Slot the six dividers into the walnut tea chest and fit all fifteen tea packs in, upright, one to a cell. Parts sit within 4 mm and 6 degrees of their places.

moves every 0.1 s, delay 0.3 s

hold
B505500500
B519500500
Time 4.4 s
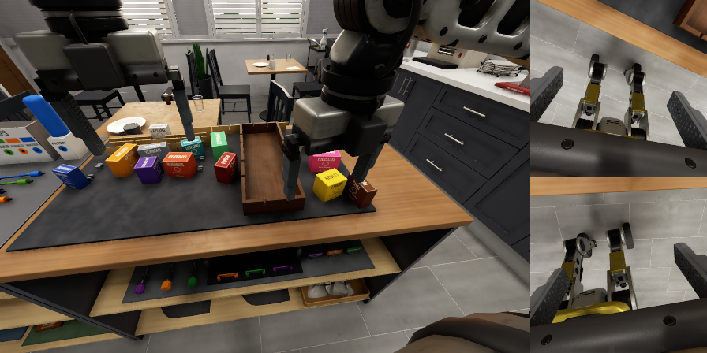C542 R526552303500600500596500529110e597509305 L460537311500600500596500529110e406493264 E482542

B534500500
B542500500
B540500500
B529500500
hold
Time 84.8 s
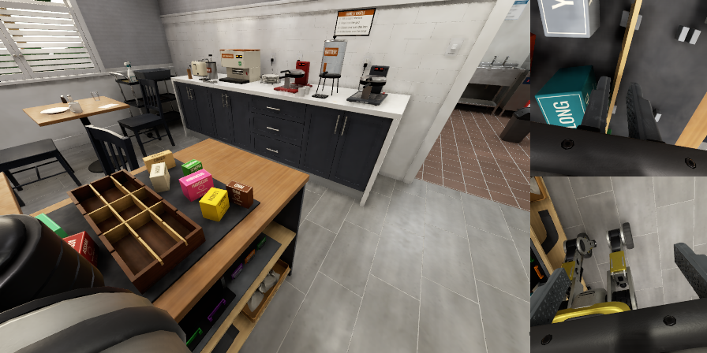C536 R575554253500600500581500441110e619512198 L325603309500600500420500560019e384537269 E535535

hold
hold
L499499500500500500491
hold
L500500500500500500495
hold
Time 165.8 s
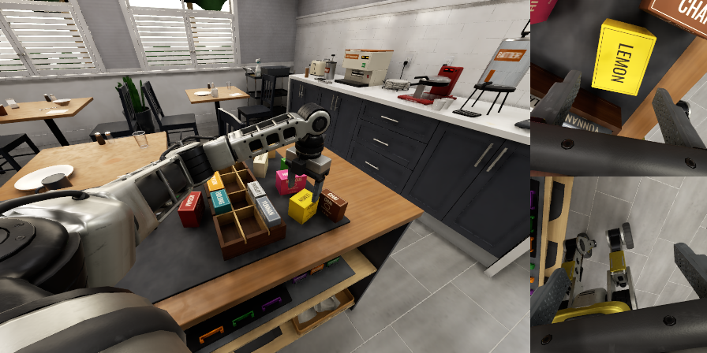C536 R574554253500600500581500441110e619511197 L531591356500600500566500425076e463553336 E535535

L503516503
L500509500501500500497
L500503500
L500500500500500500500
L500499500500500500497
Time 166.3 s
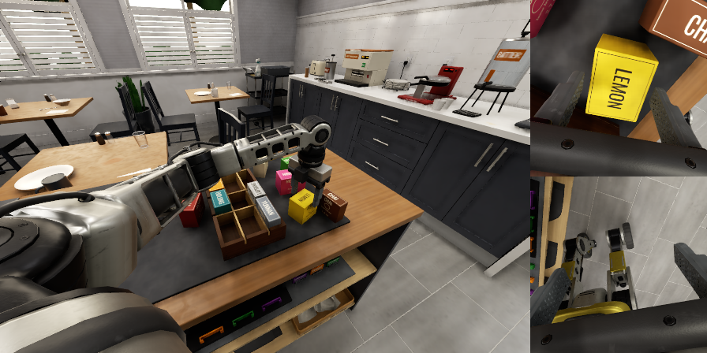C536 R575554253500600500581500441110e619511197 L533599359500600500566500425067e466555335 E535535

hold
L500500500500500500497
hold
L500500500500500500497
L500500500
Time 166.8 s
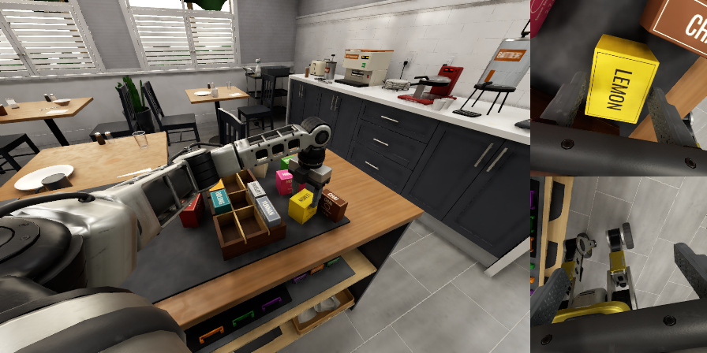C536 R575554253500600500581500441110e619511197 L533599359500600500566500425061e466556335 E535535

L500500500500500500497
hold
L500498500
L500487500
L500473500
L500461500
L499454500e500471506
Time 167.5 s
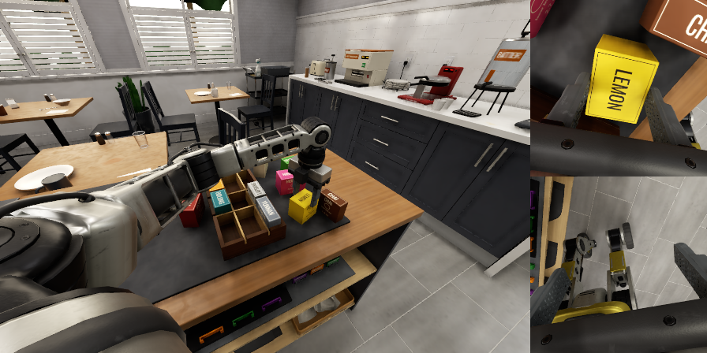C536 R574554253500600500581500441110e619511197 L533599359500600500566500425057e466555335 E535535

L492457501500498500500e491464507
L484465502499495501500e485468505
L482479502499490501500e484478503
L483491502499485501500e485485502
L482497501499483502500e482490500
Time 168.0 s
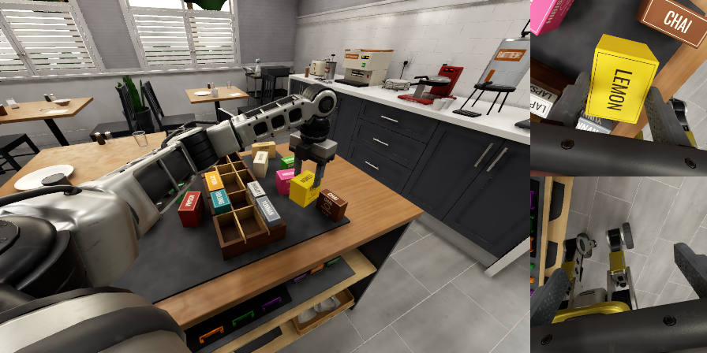C536 R574554253500600500581500441110e619511197 L532579359500600501567500426057e465543337 E535535

L480498502499482502500e483493500
L478500502499482502500
L476500502499482502500e480497499
L475499502499482501500e478494499
L475499503499482501500e478497498
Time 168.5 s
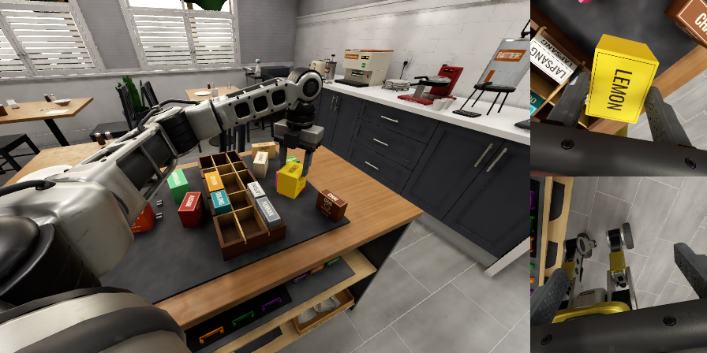C536 R575554253500600500581500441110e619511197 L522573360498600499584501446057e457535338 E535535

L475500502499482502500e480499497
L475500502499482502500
L475500502499482502500
L476500503499482502500
L476500503499482502500
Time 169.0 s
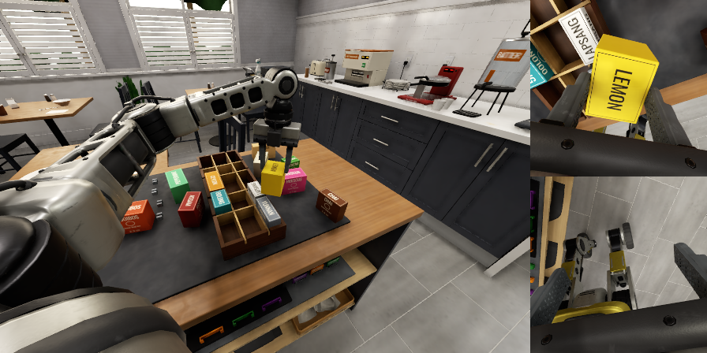C536 R574554253500600500581500441110e619511197 L508573362496600496597503478057e445534337 E535535

L476500502500482502500
L476500502500483501500
L478500502499483501500
L483501502499484502500
L487503501499486502500
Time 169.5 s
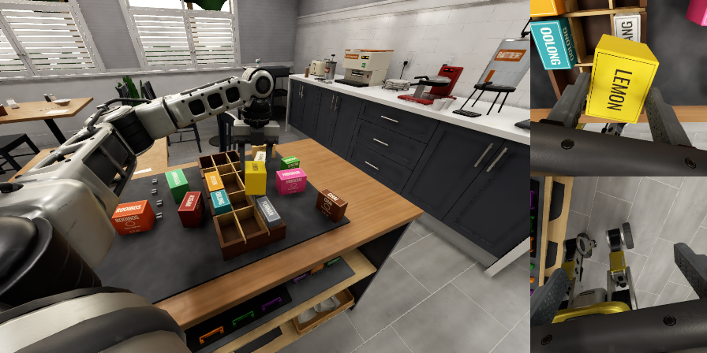C536 R574554253500600500581500441110e619511197 L495573363494600493599506512057e435534335 E535535

L488507501500491501500
L489509501
L493506501
hold
hold
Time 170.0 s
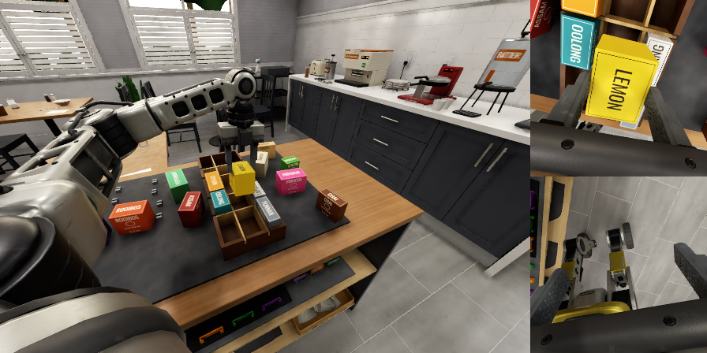C536 R574554253500600500581500441110e619511197 L486575364494599490592509538057e428535332 E535535

L501516500
L501529499
L500524499
L501511500
L501503501
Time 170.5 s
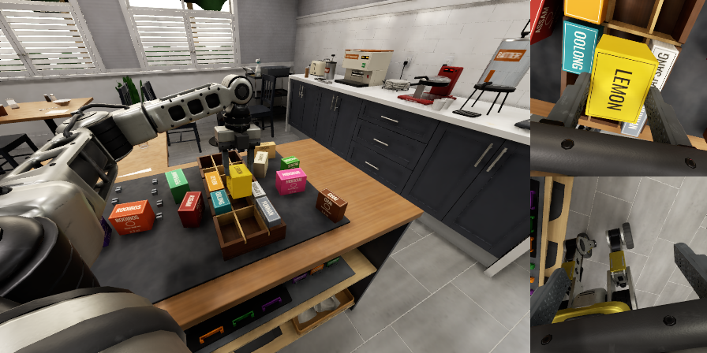C536 R574554253500600500581500441110e619511197 L484579364495599491592509538057e427536331 E535535

L501501502
L500503502501500499500
L500507500
L499510497504500498500
L498512496506500497500
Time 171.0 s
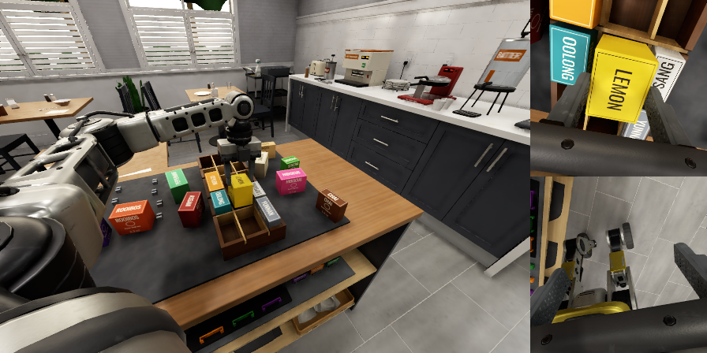C536 R574554253500600500581500441110e619511197 L484586365494599491592509538057e427539331 E535535

L498513496505500497500
L498513497504500497500
L499511498
L499508499
L500504500
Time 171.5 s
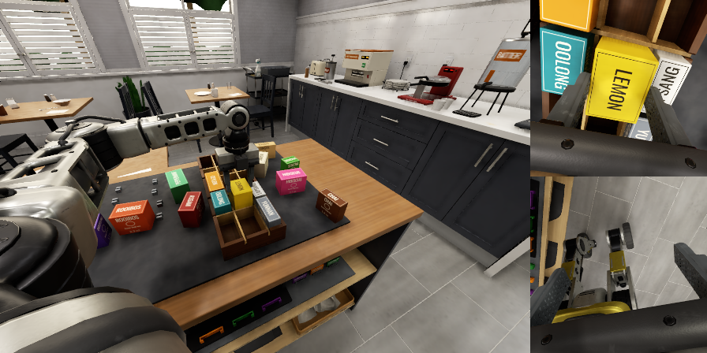C536 R575554253500600500581500441110e619511197 L484592363499600498592502538057e422540329 E535535

hold
hold
hold
L500500500500500500509
hold
